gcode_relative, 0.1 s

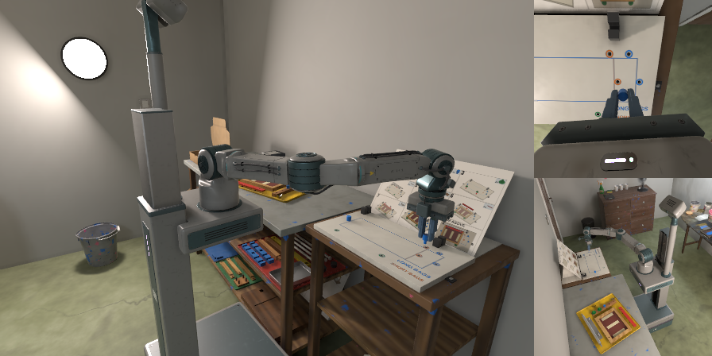R 465 -558 97, 8 1 -100, 2 -100 0, 16. Base. Camera -377 -947 522, 54 79 -29, 82 -57 -1

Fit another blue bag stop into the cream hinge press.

G91 G1 X-0.4 Y-8.9 Z-7.5 A0.0 B0.0 C0.0 S0.4
